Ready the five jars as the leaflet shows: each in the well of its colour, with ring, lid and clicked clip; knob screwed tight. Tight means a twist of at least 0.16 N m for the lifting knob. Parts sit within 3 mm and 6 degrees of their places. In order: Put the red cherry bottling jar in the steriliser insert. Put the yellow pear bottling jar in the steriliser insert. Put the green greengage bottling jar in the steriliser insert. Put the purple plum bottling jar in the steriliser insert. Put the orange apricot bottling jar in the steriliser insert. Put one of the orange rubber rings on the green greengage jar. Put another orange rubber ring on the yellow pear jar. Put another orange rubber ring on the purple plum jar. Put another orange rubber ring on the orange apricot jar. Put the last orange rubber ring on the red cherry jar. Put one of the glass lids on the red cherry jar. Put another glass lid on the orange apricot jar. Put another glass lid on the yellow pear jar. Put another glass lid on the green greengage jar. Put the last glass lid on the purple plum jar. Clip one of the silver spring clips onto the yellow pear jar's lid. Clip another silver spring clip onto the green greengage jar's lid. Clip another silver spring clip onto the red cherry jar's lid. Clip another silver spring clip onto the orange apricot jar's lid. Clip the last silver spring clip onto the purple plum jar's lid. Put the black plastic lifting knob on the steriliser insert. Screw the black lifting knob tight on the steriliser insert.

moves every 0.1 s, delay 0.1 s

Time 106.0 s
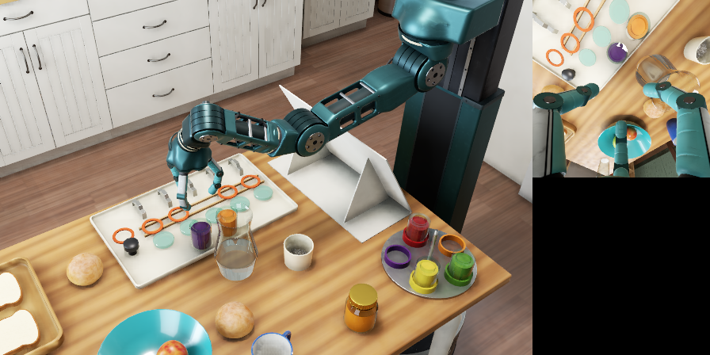C541 R459729506500600500573500432070t500457652i537522652m463522652e522700525

R498516512500505500500
R497526517500509500500
R497533519500511500500
R499539519500513500500
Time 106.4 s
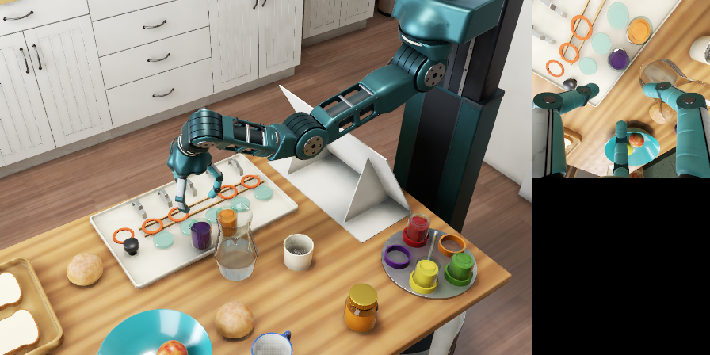C541 R458737511500600500566500425070t500457652i537522652m463522652e522704527

R501541516500514500500
R503541512500514500500
R504538509500512500500
R504531506500509500500
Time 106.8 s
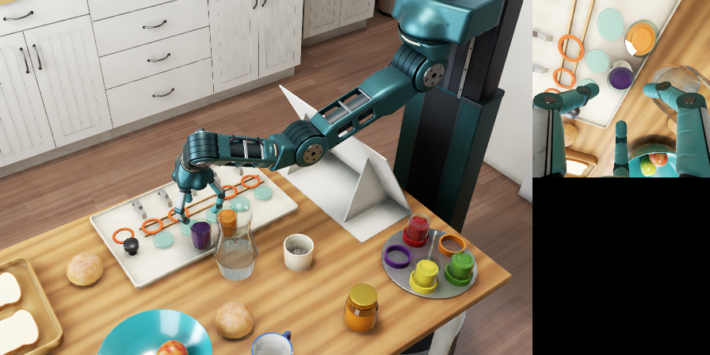C541 R458755518500600500550500413070t500457652i537522652m463522652e523713532

R503521504500507500500
R502511502
hold
hold
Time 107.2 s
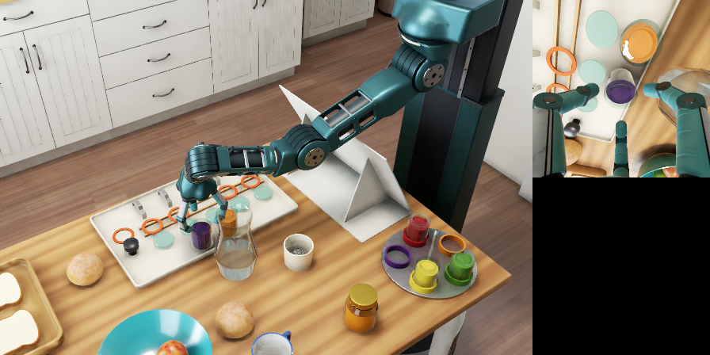C541 R459762519500600500543500410070t500457652i537522652m463522652e524717533

hold
R499510500
R498521500
R499525500
R500521500
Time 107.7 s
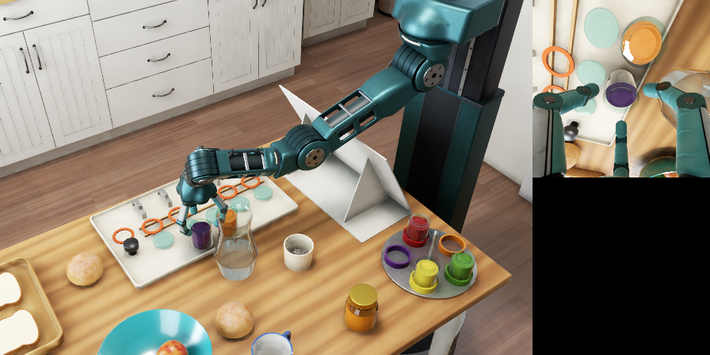C541 R459767519500600500543500410070t500457652i537522652m463522652e524717533

R500513500
hold
hold
hold
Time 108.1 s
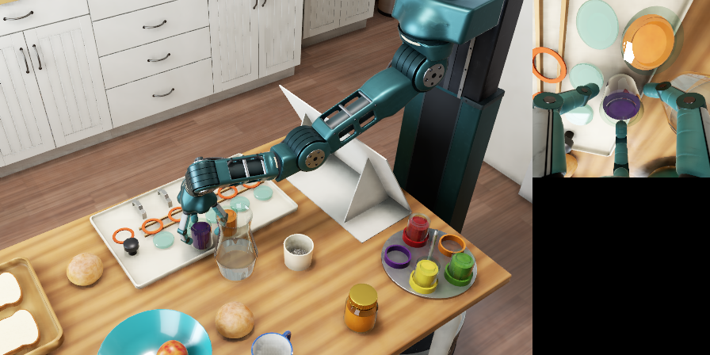C541 R459773519500600500543500410070t500457652i537522652m463522652e525718533

R500500500t500502500i498499500m502499500
R500501500t500508500i493496500m507496500
Rt500511500i490494500m510494500
Rt500511500i490494500m510494500
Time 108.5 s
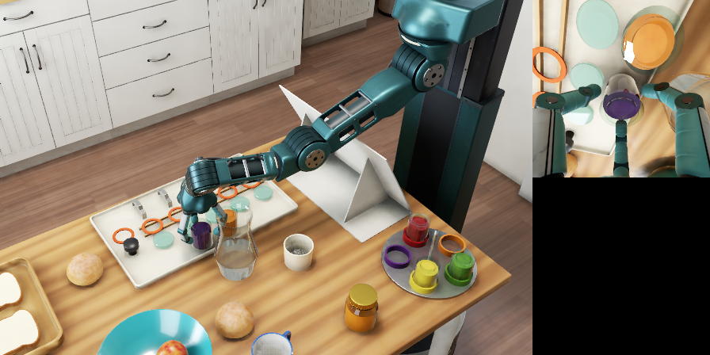C541 R459773519500600500543500410061t500462652i534519652m466520652e525718533

Rt500502499i496498499m504498499
R500498500t500512496i483490493m515491494
R500491500t500523490i470483484m528484485
R500480500t500529487i465480479m533481480
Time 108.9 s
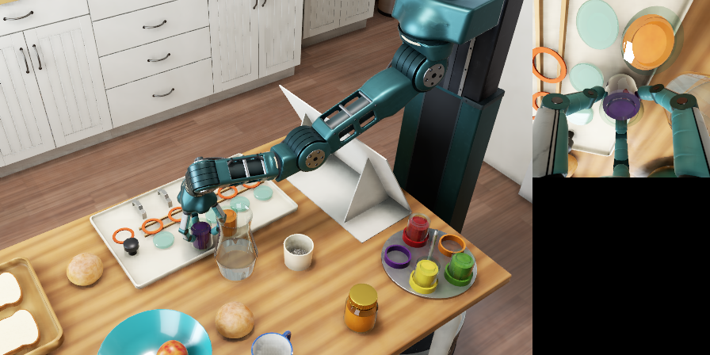C541 R459773519500600500543500410051t500466652i530517652m471517652e525718533

R499469501500498500500i466480480m532481481
R498465502500497500500
R497475502500495500500
R497488501501495500500
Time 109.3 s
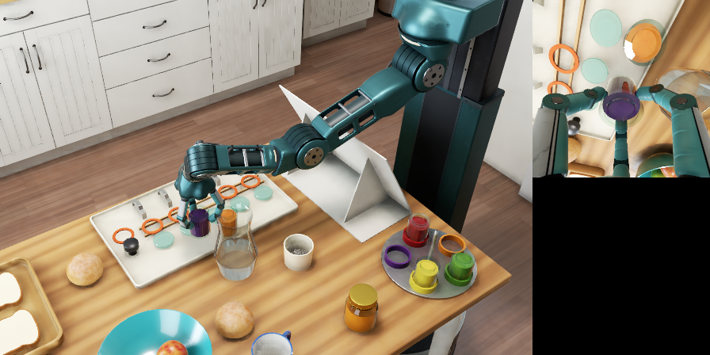C541 R458760520500600500546500411049t500467651i529517651m473516651e524716533

R498496501501496500500
R499498500
hold
hold
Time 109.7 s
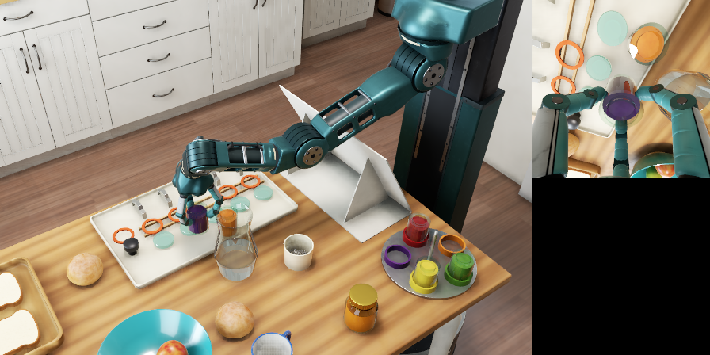C541 R457759520500600501550500413049t500467651i529517651m473516651e524716533

hold
R500497500
R500493500e500494500
R500487500e500488500
R501483500e500483501
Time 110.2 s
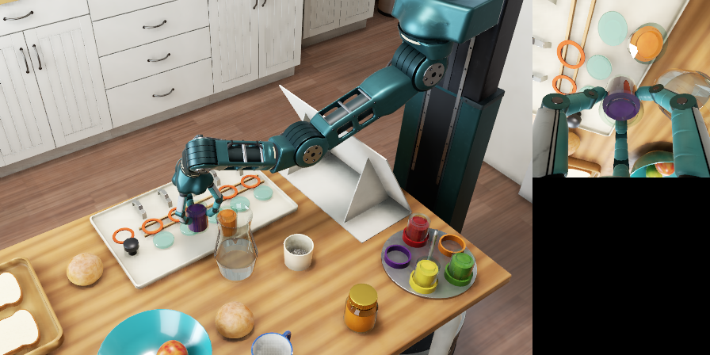C541 R457757520500600501550500413049t500467651i529517651m473516651e523715533

R501479500e500480501
R501475500e500478500
R500473500e499477500
R500475500e499478500
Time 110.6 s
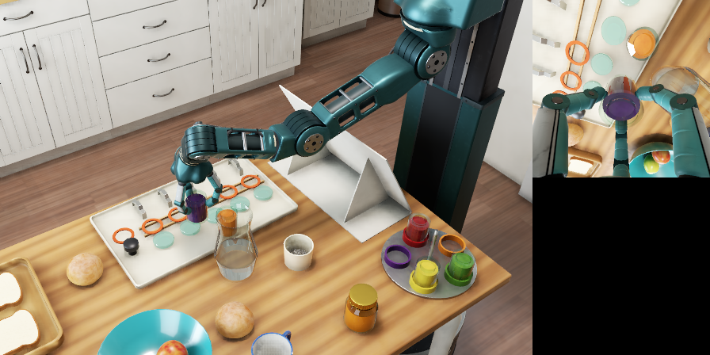C541 R457748520500600500550500413049t500467651i529517651m473516651e524706533

R500480500e500480501
R501481500i467479481m531481482e500481501
R501479500i467479481m531481482e500480501
R500479500i467479481m531481482e500480501
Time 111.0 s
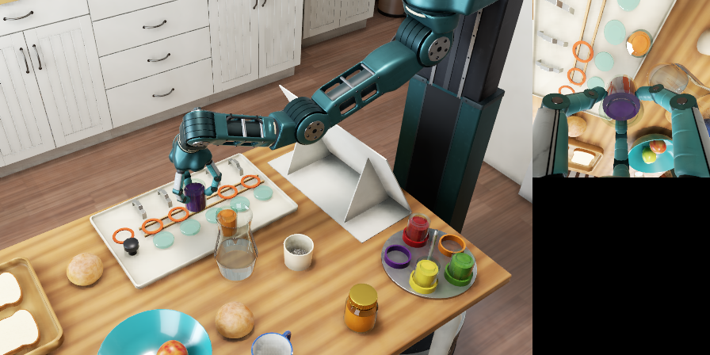C541 R457740520500600500550500413049t500467651i529517651m473516651e523698533

R500480500i467479481m531481482e500480501
R500479501i467479481m531481482e500480501
R500478501i467479481m531481482e500480501
R500479500i467479481m531481482e500480500
